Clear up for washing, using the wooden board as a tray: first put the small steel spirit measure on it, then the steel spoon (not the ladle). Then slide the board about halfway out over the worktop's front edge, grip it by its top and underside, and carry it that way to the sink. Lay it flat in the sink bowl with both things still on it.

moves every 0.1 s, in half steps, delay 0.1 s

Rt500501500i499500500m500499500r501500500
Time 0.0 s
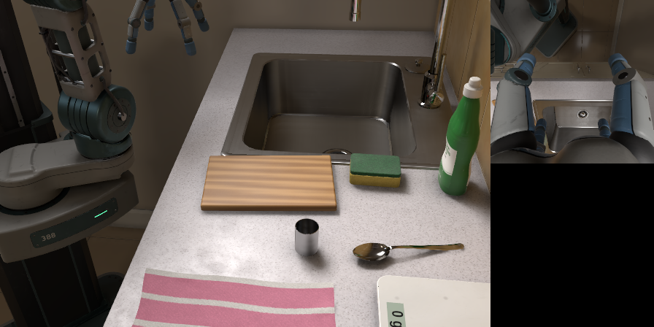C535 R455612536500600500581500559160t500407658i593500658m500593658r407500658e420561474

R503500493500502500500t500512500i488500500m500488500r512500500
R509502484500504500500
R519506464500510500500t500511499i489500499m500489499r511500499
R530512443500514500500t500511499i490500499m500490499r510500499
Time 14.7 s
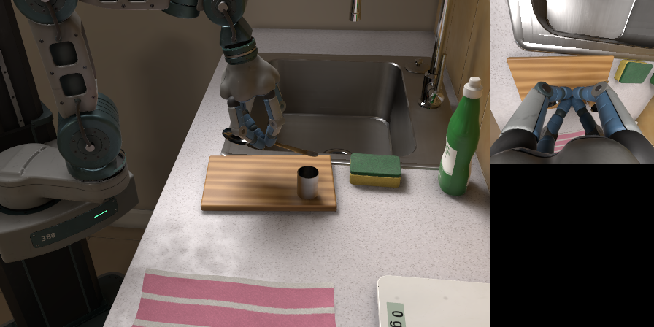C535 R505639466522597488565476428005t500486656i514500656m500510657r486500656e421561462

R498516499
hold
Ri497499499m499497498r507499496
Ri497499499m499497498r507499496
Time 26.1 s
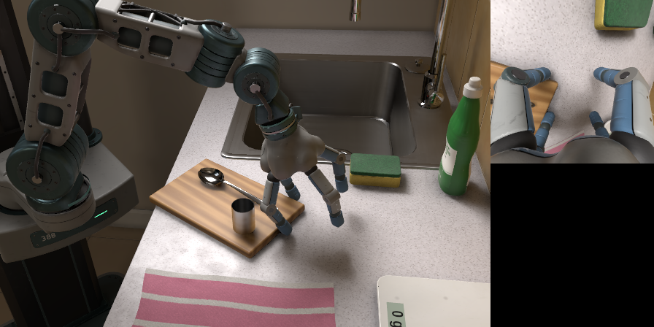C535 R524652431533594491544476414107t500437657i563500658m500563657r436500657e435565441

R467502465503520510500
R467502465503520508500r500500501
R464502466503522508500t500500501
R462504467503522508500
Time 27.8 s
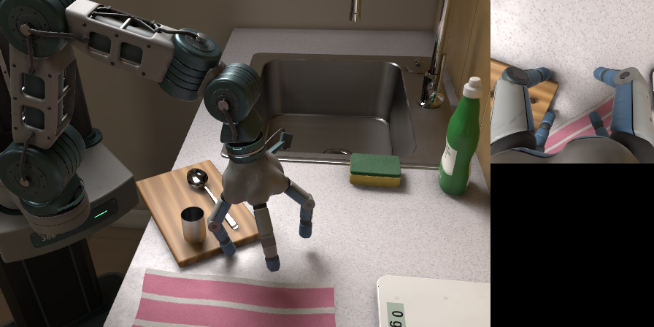C535 R503654414516598488509486401107t500437657i563500658m500563657r437500657e427563436

R472500489500512500500
R466498488500514500500t500500501r499500501
R464498488500514500500
R464500488500516500500
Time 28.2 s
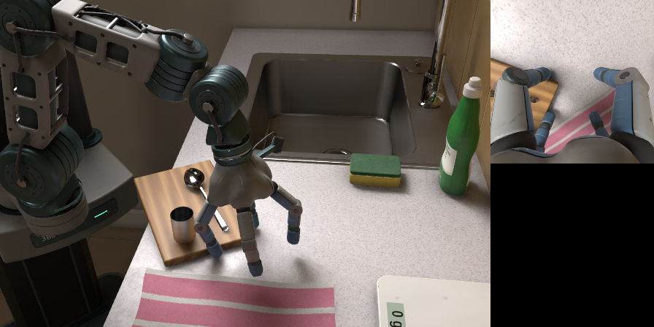C535 R497653412515598486500486401108t500437658i563500658m500563657r437500658e422562436

R463500489499516502500
R461500491499516502500e473498493
R461502491500516500500
R458502492502514501500
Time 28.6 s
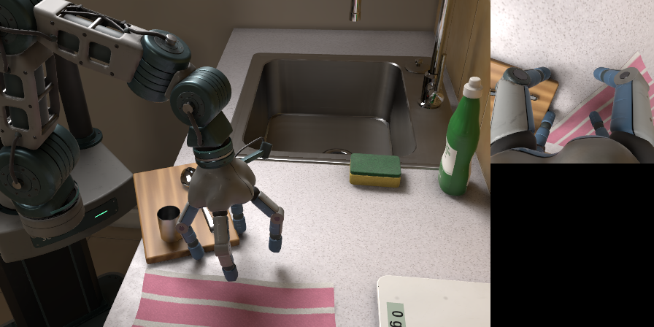C535 R489653410513598484487486402108t500436658i563500658m500563657r437500658e416561436

R462500493499514502500r499500499
R461500495499516502500t500500499
R461500495500516500500
R462500498500514500500
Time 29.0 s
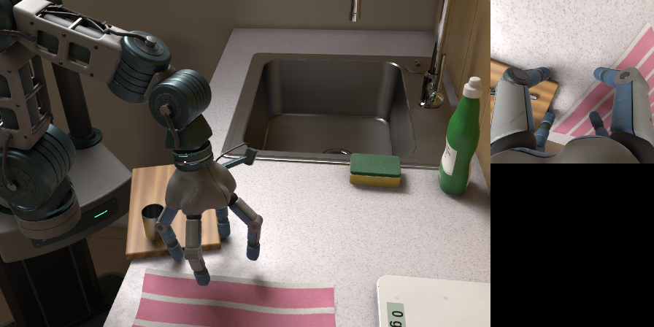C535 R480654408511598483476486404108t500436657i563500658m500563657r437500657e409561436

R463498500500514500500
R463498500501514503500
R466500499501514503500
R477500499500510500500
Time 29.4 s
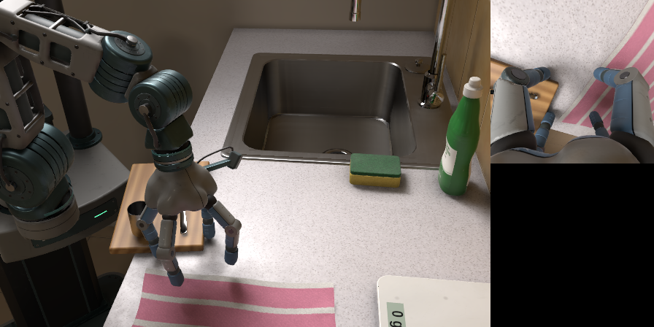C535 R472654408509598482465486408108t500436657i563500658m500563657r437500657e403561437

R487500501500506500500t500501501
hold
R497500501r499500501
hold
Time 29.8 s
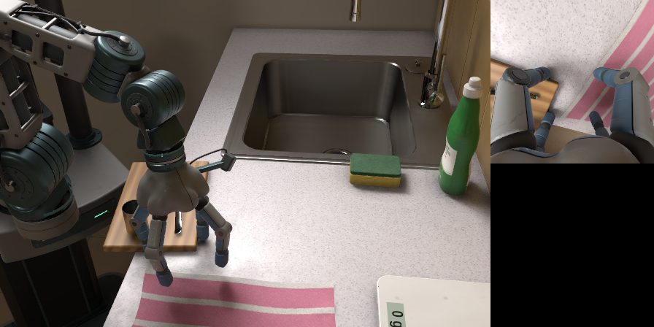C535 R470653408508598482463486408108t500436658i563500658m500563657r437500658e402561437

hold
R504490495
R507476492r499500500
R507452492
R503430497t500505500i495500500m500494501r505500500
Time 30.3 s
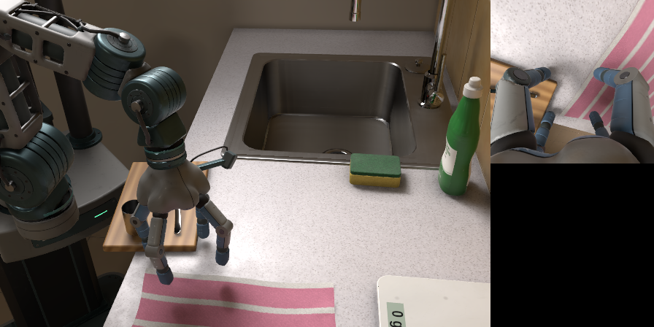C535 R471650407508598482463486408107t500437658i563500658m500563657r436500658e401561437

R494422509499496497500t500511500i488500500m500488501r511500500
R484428524496488494500t500511500m500488500r511500500
R464452552494474489500t500512500i488500500m500488500r511500500
R446480575493464484500t500512500i488500500m500487500r512500500
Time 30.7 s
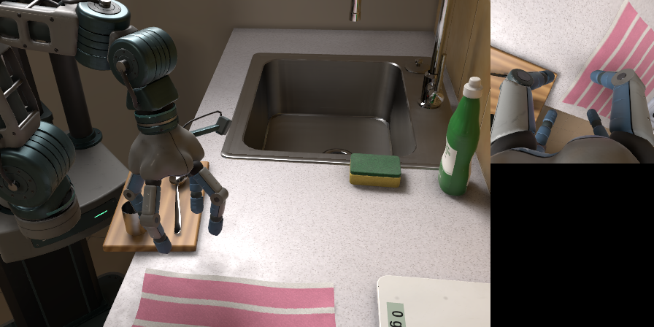C535 R469634410514597481469486406086t500448658i553500658m500552658r446500658e388563439

R440496579497460481500t500513500i488500500m500487500r513500500
R443500576501460481500t500506499i488500499m500489499r513500499e399584414
R455502562504468484500t500506499i494500499r507500499e453574366
R471504540506480491500t500501500i498500500m500499500e507538360
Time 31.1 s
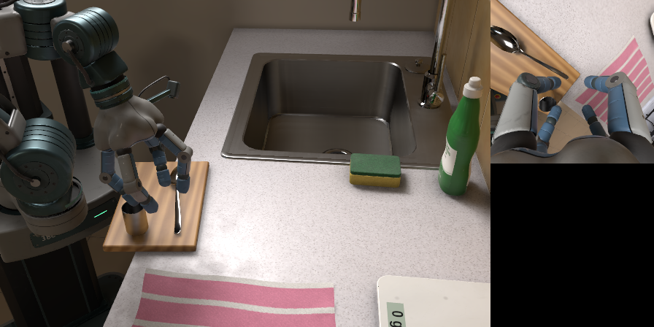C535 R457633427533593485495486401059t500461658i539500657m500538658r460500658e368579420

R480502528506486496500t500505499i495500498m500494498r506500498e525508396
R479500526504486495500t500501500i499500500m500499500r501500500e512496427
R478498528504486495500t500506499i491500498m500491498r509500498e494494452
R479500526504486495500t500500501i501500500m500501500r499500500e482496471
